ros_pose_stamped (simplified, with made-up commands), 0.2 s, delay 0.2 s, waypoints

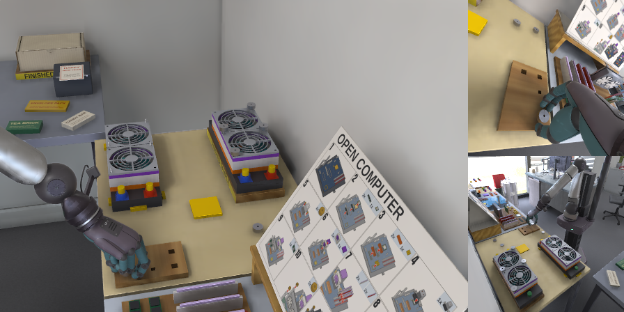R 405 -158 31, 0 0 -100, 82 -57 0, 30, tips 15 24 125, 24 69 126, 6 69 126, -10 40 66, -21 39 59. Base. Camera 245 -1001 848, 36 76 -54, 91 -41 2
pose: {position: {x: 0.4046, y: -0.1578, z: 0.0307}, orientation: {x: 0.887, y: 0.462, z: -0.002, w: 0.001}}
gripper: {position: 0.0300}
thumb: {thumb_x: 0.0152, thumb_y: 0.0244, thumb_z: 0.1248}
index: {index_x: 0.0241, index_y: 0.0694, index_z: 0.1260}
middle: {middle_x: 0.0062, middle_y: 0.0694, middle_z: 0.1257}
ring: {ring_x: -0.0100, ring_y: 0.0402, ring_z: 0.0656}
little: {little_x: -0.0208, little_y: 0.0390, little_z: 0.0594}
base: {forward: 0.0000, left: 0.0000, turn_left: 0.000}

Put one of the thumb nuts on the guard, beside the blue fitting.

pose: {position: {x: 0.4048, y: -0.1578, z: 0.0309}, orientation: {x: 0.885, y: 0.466, z: -0.002, w: 0.001}}
gripper: {position: 0.0028}
thumb: {thumb_x: 0.0152, thumb_y: 0.0364, thumb_z: 0.1248}
index: {index_x: 0.0239, index_y: 0.0587, index_z: 0.1257}
middle: {middle_x: 0.0062, middle_y: 0.0574, middle_z: 0.1257}
ring: {ring_x: -0.0101, ring_y: 0.0403, ring_z: 0.0663}
little: {little_x: -0.0210, little_y: 0.0387, little_z: 0.0592}
base: {forward: -0.0006, left: -0.0001, turn_left: 0.000}
